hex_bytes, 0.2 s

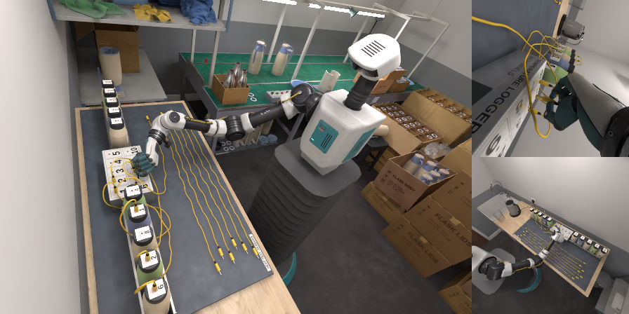R -240 725 600, -73 39 -56, 61 2 -79, 0, tips 18 37 106, 18 58 108, 7 45 62, -10 43 56, -22 42 50. Base. Camera 870, 15 68 71, 98 -21 0

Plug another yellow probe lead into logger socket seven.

86180083A800800800FFF800800800800800800800800800800800800800800800800800800
